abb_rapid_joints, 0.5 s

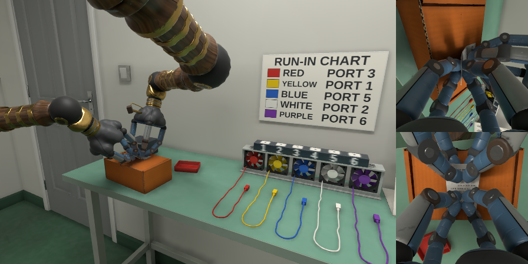R joints 4 69 -85 63 89 -94 21, 638 116 104, -37 3 -93, 73 62 -27, 6, tips 0 -14 179, 14 -1 179, 1 12 177, -12 -2 177. L joints 70 49 -124 134 -4 -79 -68, 578 124 113, 73 -9 -68, 56 64 52, 5, tips 0 12 179, 11 0 180, 0 -12 180, -12 0 179. Torso joints 407. Base. Camera -36 -491 416, 85 46 -25, 47 -88 0
T_ROB_R: MoveAbsJ [4.0,68.5,-85.5,63.5,88.6,-93.8,21.2], vmax, fine, tool0;
T_ROB_R: g_MoveTo 6.3;
T_ROB_R: Set_thumb [0.0,-14.1,178.7];
T_ROB_R: Set_index [14.1,-0.6,178.8];
T_ROB_R: Set_middle [1.3,11.8,177.3];
T_ROB_R: Set_ring [-12.3,-1.7,177.4];
T_ROB_L: MoveAbsJ [70.4,49.3,-124.0,134.2,-3.6,-78.7,-68.2], vmax, fine, tool0;
T_ROB_L: g_MoveTo 4.5;
T_ROB_L: Set_thumb [0.0,11.9,179.1];
T_ROB_L: Set_index [11.4,-0.2,179.6];
T_ROB_L: Set_middle [-0.3,-12.2,179.6];
T_ROB_L: Set_ring [-12.2,0.0,178.9];
Set_torso [407.4];
Set_base [0.0,0.0,0.0];

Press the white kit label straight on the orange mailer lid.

T_ROB_R: MoveAbsJ [3.9,68.3,-85.6,63.4,88.5,-93.6,21.1], vmax, fine, tool0;
T_ROB_R: g_MoveTo 11.1;
T_ROB_R: Set_thumb [0.0,-13.9,178.7];
T_ROB_R: Set_index [14.6,0.0,178.3];
T_ROB_R: Set_middle [-1.2,16.2,180.3];
T_ROB_R: Set_ring [-16.2,1.3,180.4];
T_ROB_L: MoveAbsJ [70.4,49.4,-123.9,134.3,-3.5,-78.7,-68.2], vmax, fine, tool0;
T_ROB_L: g_MoveTo 9.6;
T_ROB_L: Set_thumb [0.0,14.4,179.0];
T_ROB_L: Set_index [13.8,-0.3,179.6];
T_ROB_L: Set_middle [-0.2,-14.3,179.7];
T_ROB_L: Set_ring [-14.6,0.0,179.0];
